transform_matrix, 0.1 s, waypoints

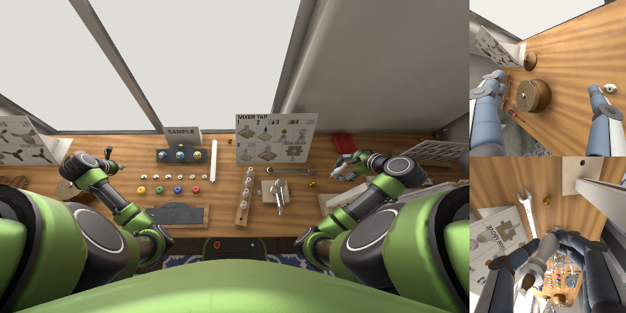R 432 -436 254, 10 23 -97, -100 1 -10, 20, tips 0 -18 145, 12 19 146, -12 19 146. L 482 590 225, 46 63 -63, 7 -73 -68, 126, tips 0 75 145, 12 -74 147, -12 -74 147. Base. Head 0 60. Camera 150 0 910, 47 0 -88, 0 -100 0
right matrix: 0.014 -0.995 0.097 0.432 -0.973 0.009 0.233 -0.436 -0.232 -0.098 -0.968 0.254; gripper: 0.020; thumb: 0.000 -0.018 0.145; index: 0.012 0.019 0.146; middle: -0.012 0.019 0.146
left matrix: 0.887 0.069 0.456 0.482 -0.265 -0.734 0.626 0.590 0.378 -0.676 -0.633 0.225; gripper: 0.126; thumb: 0.000 0.075 0.145; index: 0.012 -0.074 0.147; middle: -0.012 -0.074 0.147
base: 0.000 0.000 0.000
head: 0.002 1.048

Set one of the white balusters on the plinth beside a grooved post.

right matrix: -0.388 -0.881 0.271 0.402 -0.910 0.412 0.036 -0.612 -0.143 -0.233 -0.962 0.208; gripper: 0.005; thumb: 0.000 -0.011 0.143; index: 0.012 0.012 0.144; middle: -0.012 0.013 0.144
left matrix: 0.887 0.071 0.456 0.482 -0.263 -0.735 0.625 0.590 0.379 -0.674 -0.634 0.225
head: 0.005 1.048
